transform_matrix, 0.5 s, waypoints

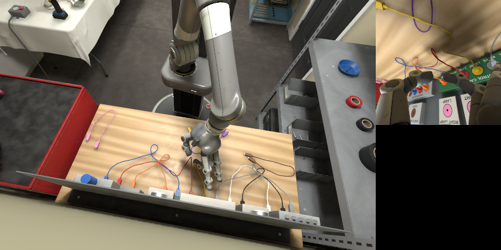R 544 189 968, 38 -24 -90, 57 82 2, 21, tips 0 -23 158, 30 125 157, 0 21 160, -30 125 156. Base. Camera 759 216 1666, -45 -11 -89, -30 95 3
matrix: -0.731 0.569 0.377 0.544 0.518 0.822 -0.236 0.189 -0.445 0.023 -0.895 0.968; gripper: 0.021; thumb: 0.000 -0.023 0.158; index: 0.030 0.125 0.157; middle: 0.000 0.021 0.160; ring: -0.030 0.125 0.156
base: 0.000 0.000 0.000

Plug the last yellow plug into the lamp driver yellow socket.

matrix: -0.293 0.942 0.161 0.492 0.849 0.334 -0.410 0.172 -0.440 0.016 -0.898 0.959; ring: -0.030 0.126 0.156
